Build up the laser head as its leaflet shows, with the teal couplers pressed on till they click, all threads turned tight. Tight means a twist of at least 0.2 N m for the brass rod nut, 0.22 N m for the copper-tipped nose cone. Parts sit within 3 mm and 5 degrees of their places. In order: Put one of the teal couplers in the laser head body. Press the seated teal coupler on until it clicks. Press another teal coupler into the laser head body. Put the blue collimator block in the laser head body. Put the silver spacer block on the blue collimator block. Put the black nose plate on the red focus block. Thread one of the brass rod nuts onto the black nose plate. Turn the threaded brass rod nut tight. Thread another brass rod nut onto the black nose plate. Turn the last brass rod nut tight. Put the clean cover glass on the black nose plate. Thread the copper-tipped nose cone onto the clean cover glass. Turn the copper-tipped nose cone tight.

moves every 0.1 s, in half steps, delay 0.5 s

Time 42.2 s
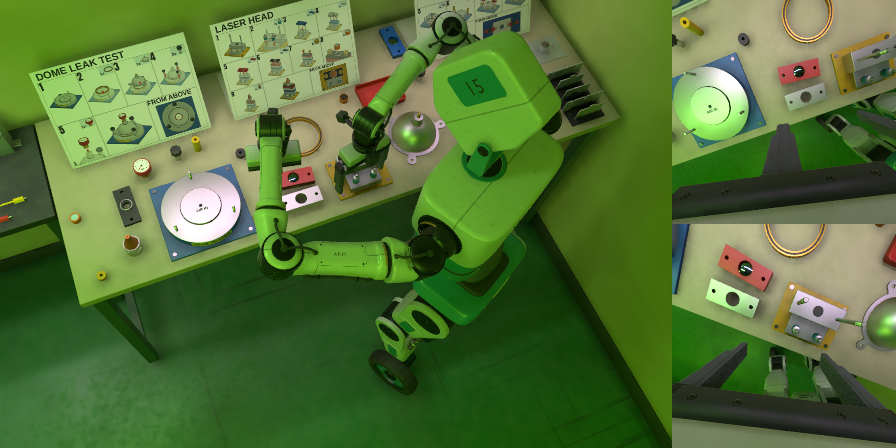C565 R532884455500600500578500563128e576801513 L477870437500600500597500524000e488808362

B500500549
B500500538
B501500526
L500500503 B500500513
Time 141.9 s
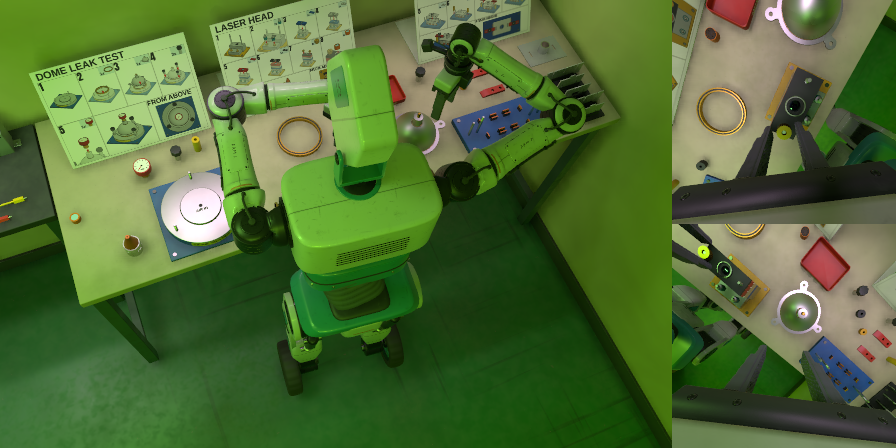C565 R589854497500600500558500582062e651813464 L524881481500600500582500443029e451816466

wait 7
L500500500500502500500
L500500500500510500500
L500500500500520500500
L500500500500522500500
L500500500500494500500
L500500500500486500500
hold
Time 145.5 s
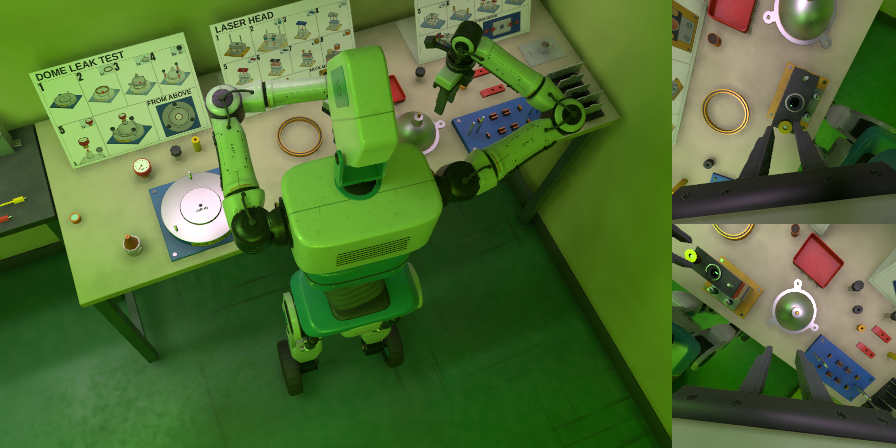C565 R592857504500600500566500575039e651814464 L520875480500600500580500440034e447813464

R538538573503536500500 L393496496
R540536575501536499500 L394496495
R538538576501534499500 L397496495
R538538576503534497500e477496528 L407496497
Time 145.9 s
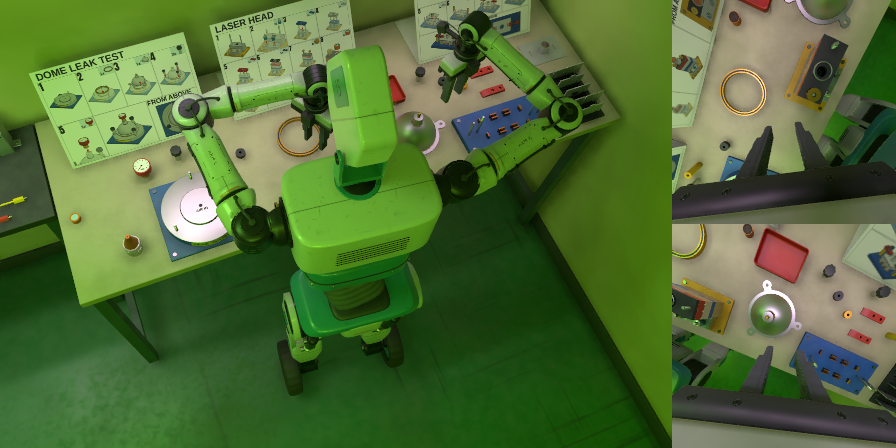C565 R601866521500600499585501553039e650816467 L495872479501600500580499440039e427814455

R540538575503536497500 L431498497
R540538575503536500500 L455498497
R538544573503536500500 L479500500
R535550573503534500500 L494500500
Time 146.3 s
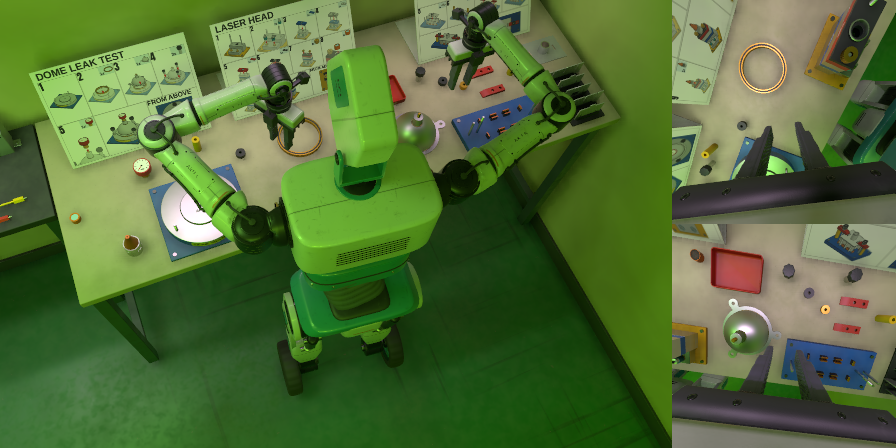C565 R609874535499600499595501532039e646817472 L475872478501600500580499439039e410816441

R530566564501530499500
R525582552501524499500 L500500500
R515588535504514499500
R507584520504508499500
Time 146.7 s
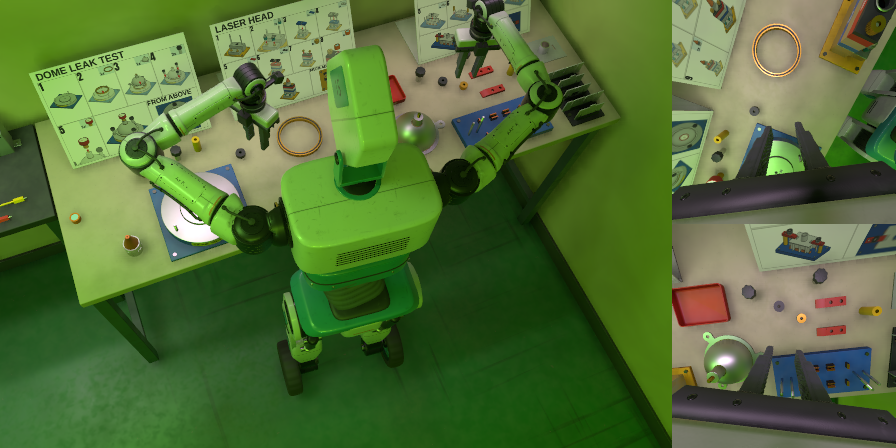C565 R618884553499600499600501502039e639818480 L464871478501600500580499439039e405817433

R504566510
R498542504
R499520501
hold
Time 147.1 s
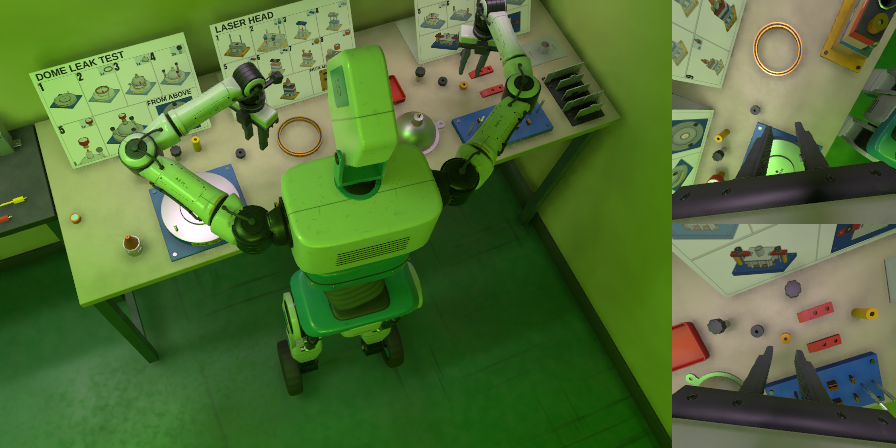C565 R623902562500600499599500487039e630824488 L464871478500600500580500440039e405817433

hold
hold
R499510499
R499520499
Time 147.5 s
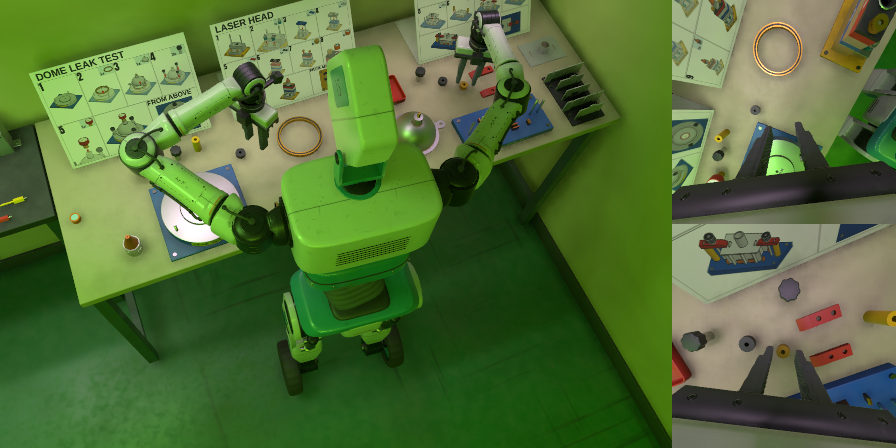C565 R623910563500600500599500486039e627829489 L464871478500600500580500440039e405817433

R499524499
R500520500
hold
hold
R500500500
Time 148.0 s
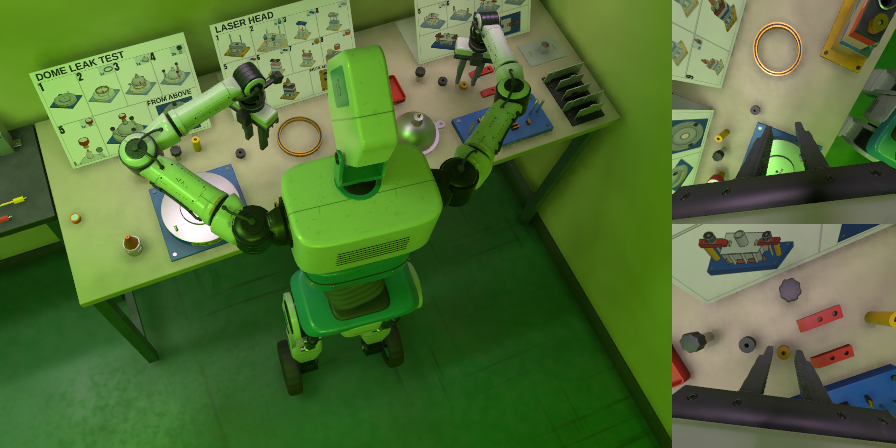C565 R623911563500600500599500486039e627830489 L464871478500600500580500440039e405817433

R500500500500500500474
hold
hold
hold
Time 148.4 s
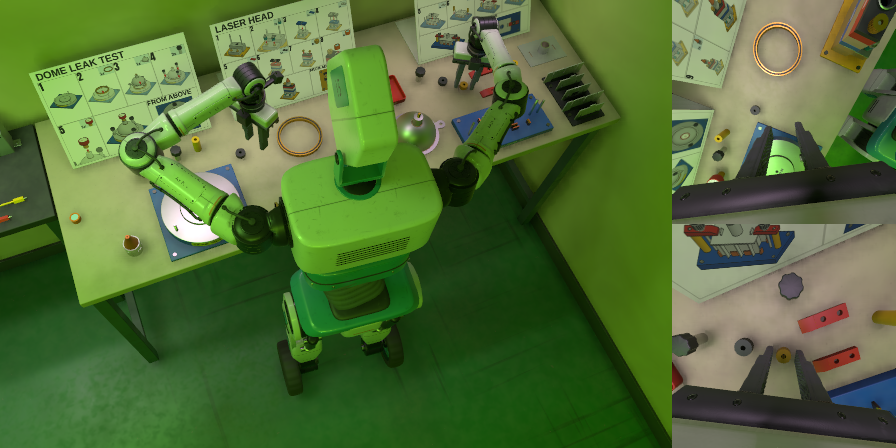C565 R623914563500600500599500486039e627831489 L464871478500600500580500440039e405817433

hold
hold
hold
hold
R500480500
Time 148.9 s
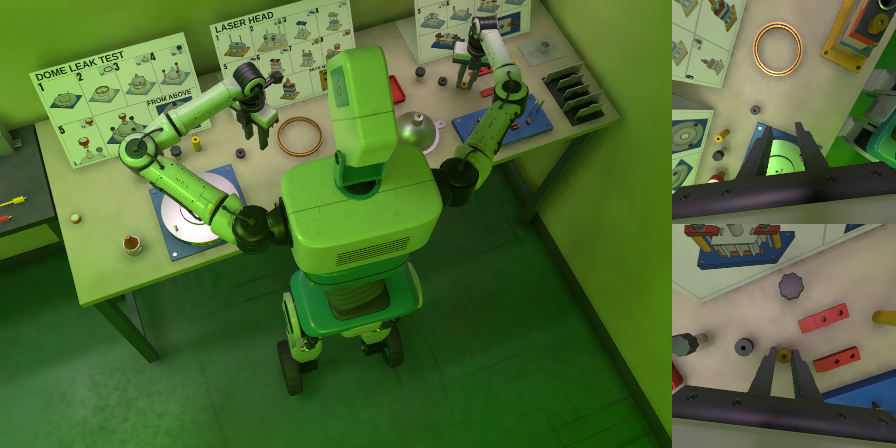C565 R623914563500600500599500486025e627831489 L464871478500600500580500440039e405817433

R499454499
R497424497
R493404493499496501500
R477398480497488500500
R461408465499480499500e528458478
R445432450500470500500e533466474
R433458439499464501500
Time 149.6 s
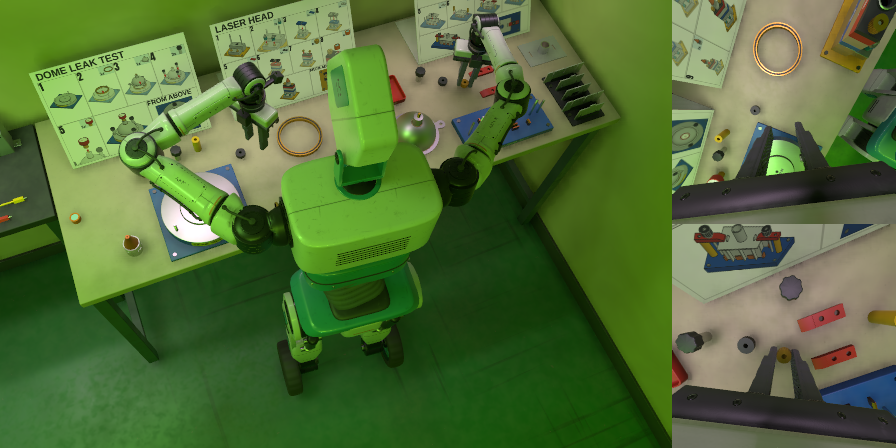C565 R623908562500600500599500486025e629827488 L464871478500600500580500440039e405817433

R427476436497462500500
R424484436497462500500
R426490435497462503500
R426490435497460503500
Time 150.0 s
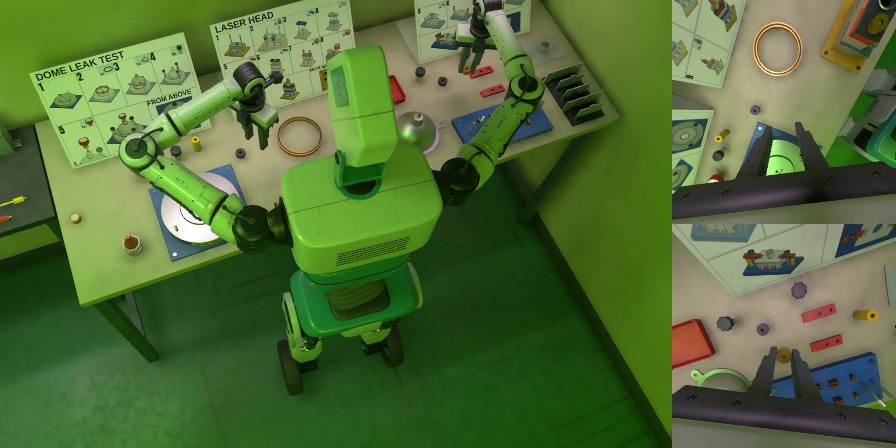C565 R615886556500600501600500501025e636818483 L464871478500600500580500440039e405817433

R427490436499460501500
R424490436499462501500
R424490436499462501500
R427488436499460501500e488490511
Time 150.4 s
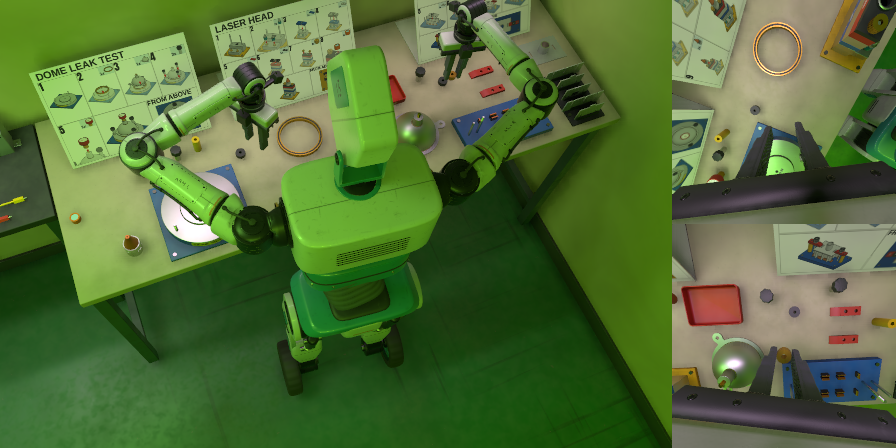C565 R599881542501600501596499529025e640817479 L464871478500600500580500440039e405817433

R427488436497462500500e484484515
R427488436497462500500
R427488436499462501500
R427488436499462501500
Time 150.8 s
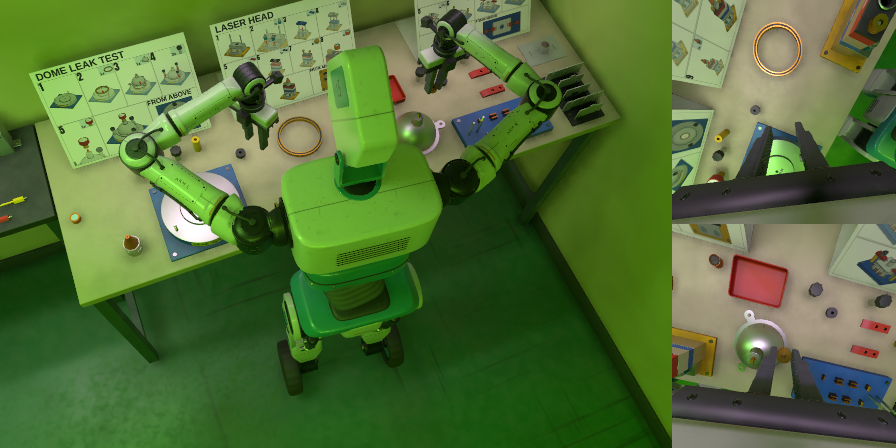C565 R583879528500600501583499556025e640817479 L464871478500600500580500440039e405817433

R427488436499462501500
R427488436499462501500
R430488439499462501500e453480528
R434490444499464501500
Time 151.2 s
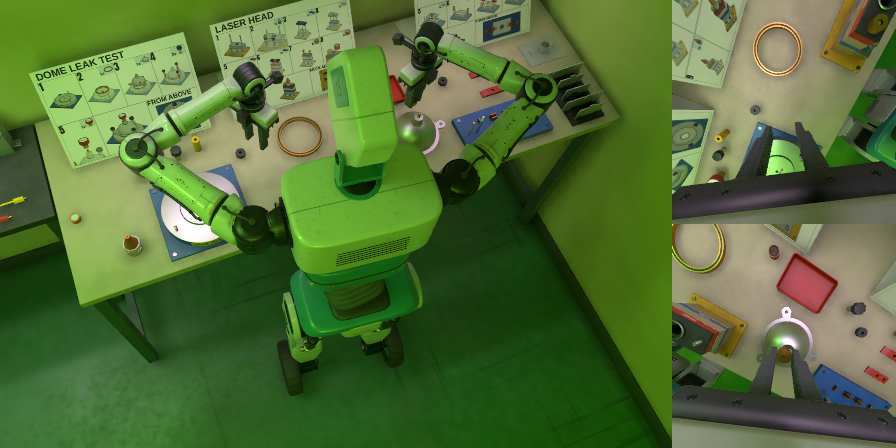C565 R569877515501600500566499575025e635814482 L464871478500600500580500440039e405817433

R449492457500474500500
R465494470500484500500
R484496485499492501500
hold
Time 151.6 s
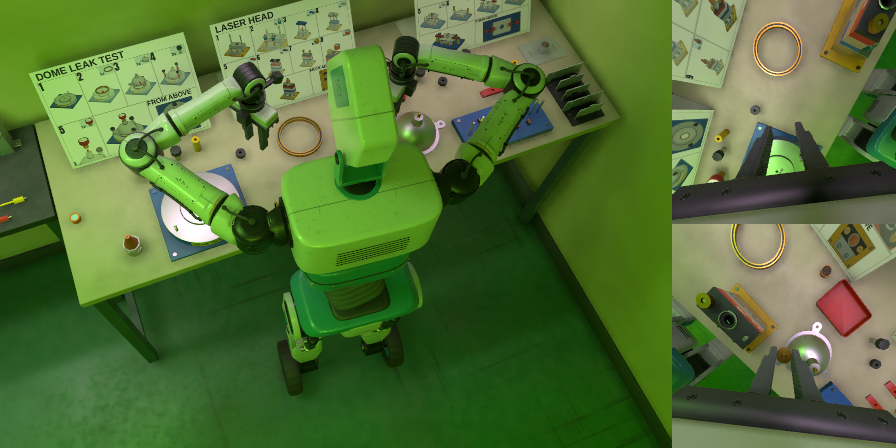C565 R554874501500600500542500591025e626811489 L464871478500600500580500440039e405817433

hold
R505506493
R508512488501500501500
R511512485
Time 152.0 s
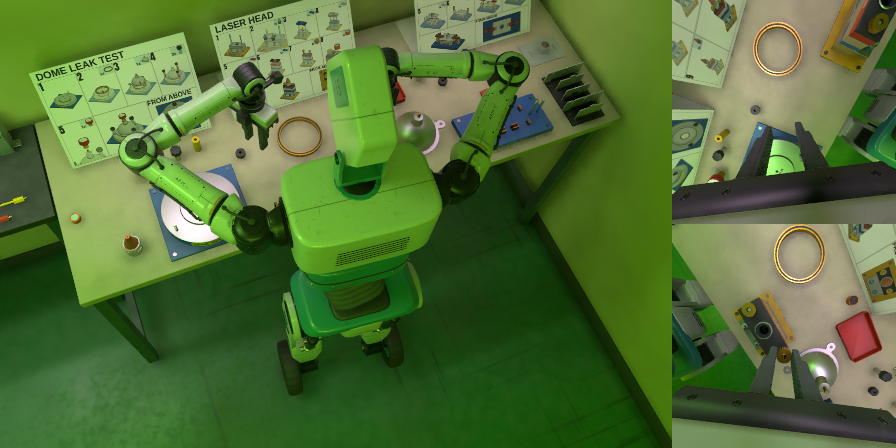C565 R544872493501600500525499597025e619809493 L464871478500600500580500440039e405817433

R509510486
R506512492
R501516499
R500516500
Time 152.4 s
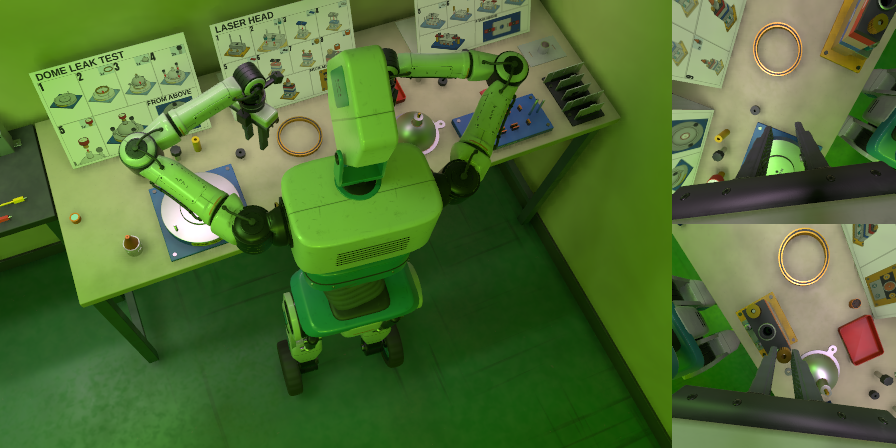C565 R544873492500600500525500597025e620809492 L464871478500600500580500440039e405817433

R500516500
R500514500
R500514500
hold
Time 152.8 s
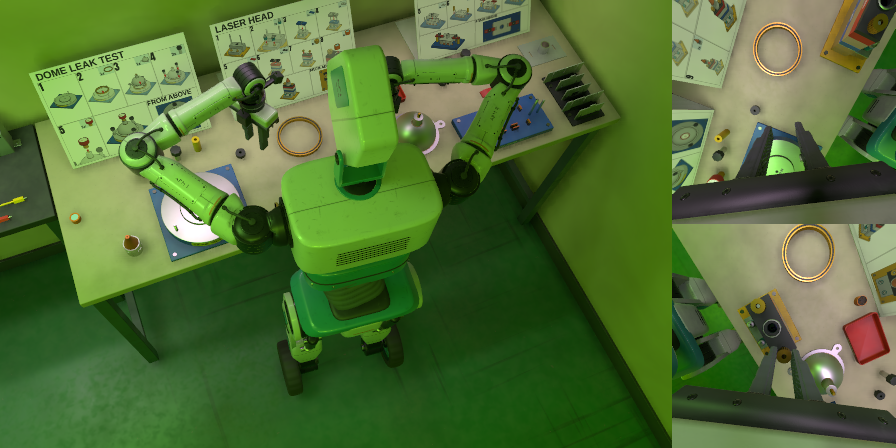C565 R546876490500600500525500597025e621811492 L464871478500600500580500440039e405817433

hold
hold
R501502501500526500500
R501502501500554500500e503490497
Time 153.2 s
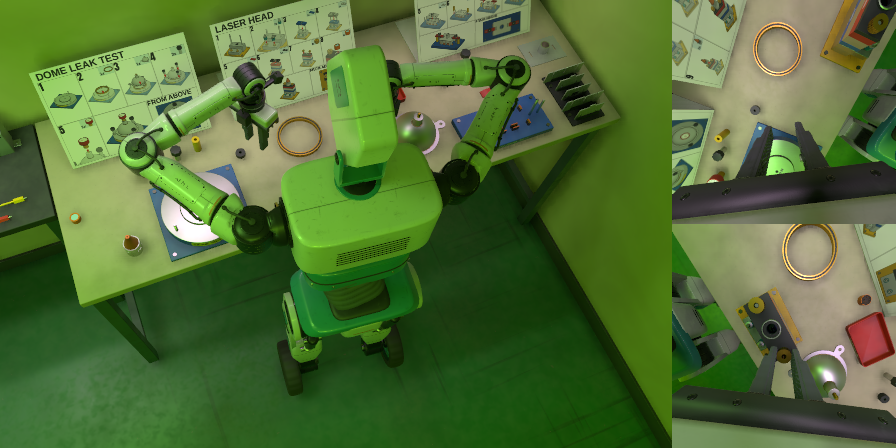C565 R546879489500600500525500597025e621812492 L464871478500600500580500440039e405817433

R501502501500580500500
R501502501500598500500
R501502501500606500500
R501502501500608500500e499490499
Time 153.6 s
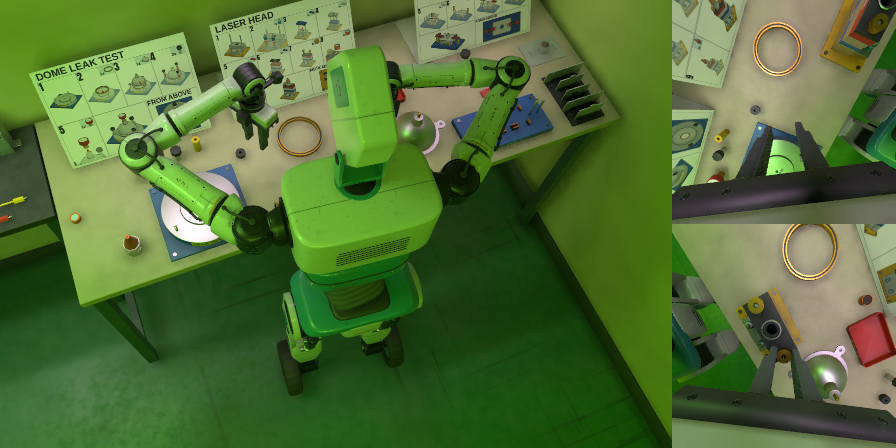C565 R546880489500600500532500595025e621812492 L464871478500600500580500440039e405817433

R500502500500608500500
R500502500500606500500
R500502500500606500500e501490499
R500502500500606500500
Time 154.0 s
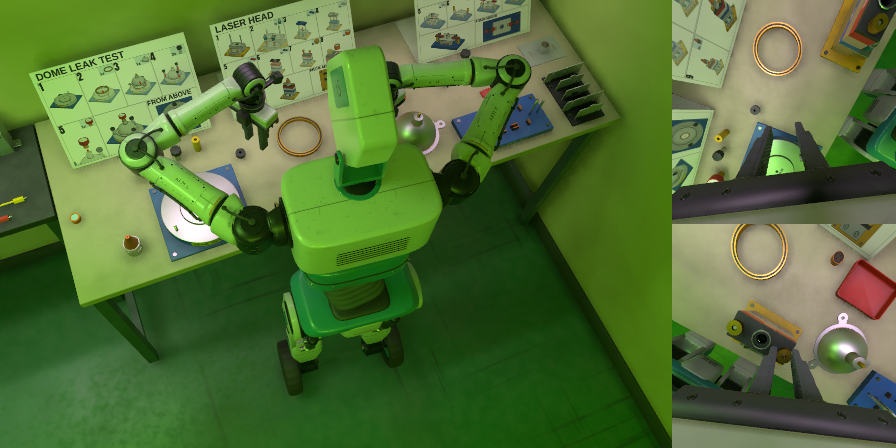C565 R546880489500600501589500545025e621811492 L464871478500600500580500440039e405817433

R500502500500606500500
R500502500500606500500e499490499
R500502500500606500500
R500502500500606500500
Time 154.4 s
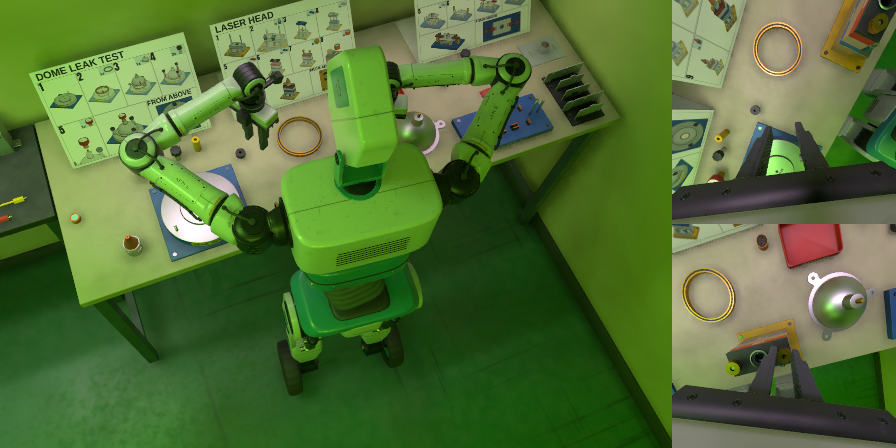C565 R546880489500600501597500477025e621808491 L464871478500600500580500440039e405817433

R499502501500606500500e499488499
R499502501500606500500
R499502501500606500500
R499502501500606500500e500488497
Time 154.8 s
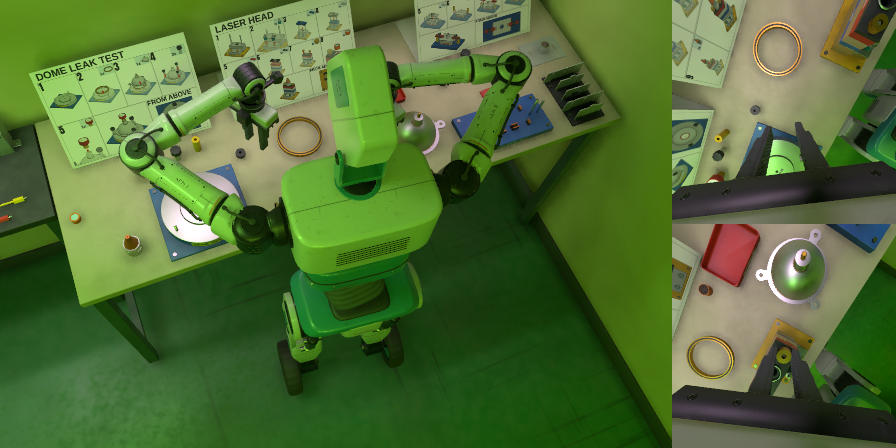C565 R546880489501600500542500409025e621806491 L464871478500600500580500440039e405817433

R499502501500606500500
R499502501500606500500
R499502501500606500500
R499502501500606500500e499486496
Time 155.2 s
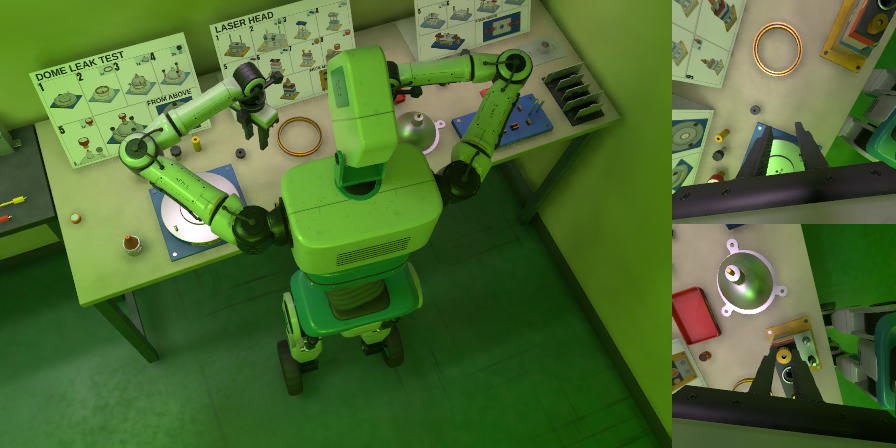C565 R546880489501600500474500403025e620805491 L464871478500600500580500440039e405817433

R500502503500606500500
R500502503501606499500
R500502503501608499500
R500502503500606500500e498482494
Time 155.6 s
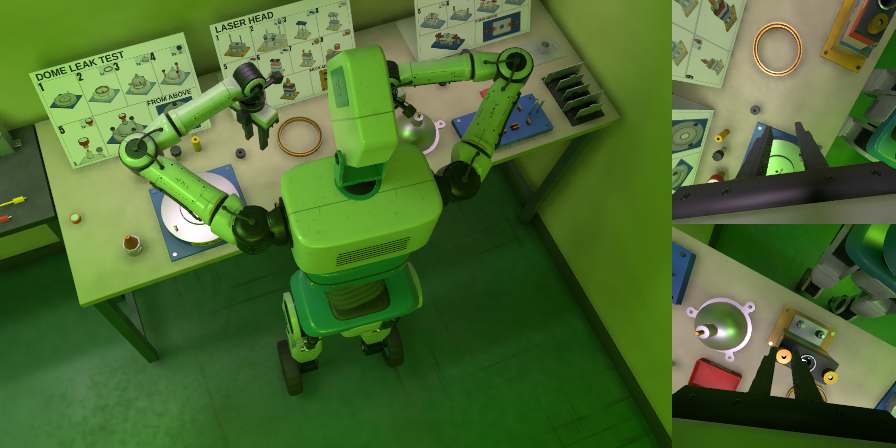C565 R546880489500600499413500451025e620802490 L464871478500600500580500440039e405817433

R500500503500606500500
R500502503501604499510
R500502503501588499500
R500502503500566500500
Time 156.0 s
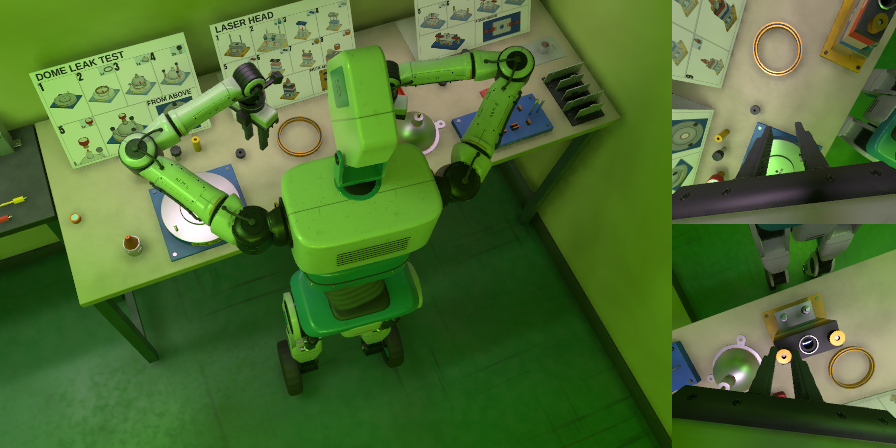C565 R546880489500600499404500529025e620800489 L464871478500600500580500440039e405817433

R501500501500536500500
R500500500500506500500
R499500499500474500500
R500500500500446500500
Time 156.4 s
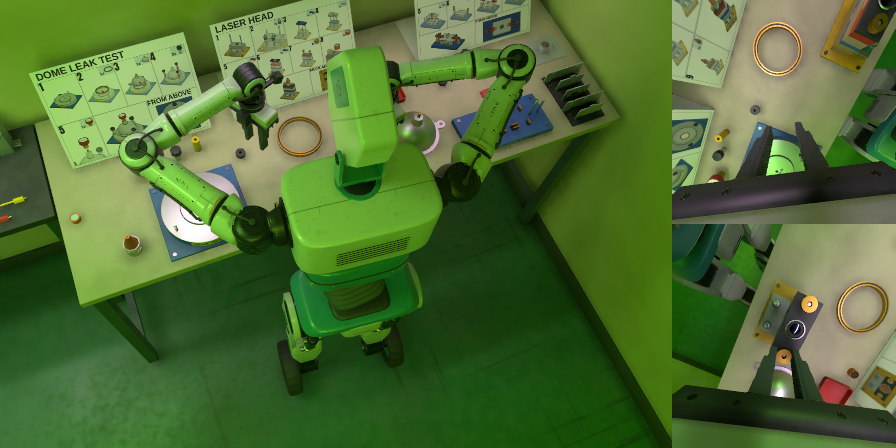C565 R546880489499600500450500586025e620797488 L464871478500600500580500440039e405817433

R500500500500420500500e501504501
R500500500500402500500
R500500500501394499500
R500500500500392500500
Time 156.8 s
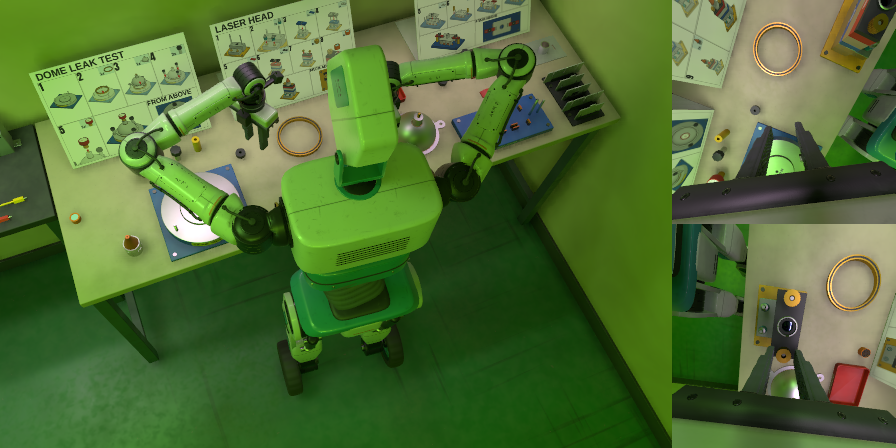C565 R546880489499600499456500590035e620797488 L464871478500600500580500440039e405817433

R500500500500392500500e503510503
R500500500501392501500
R500500500500392500500
R500500500500394500500e500510503
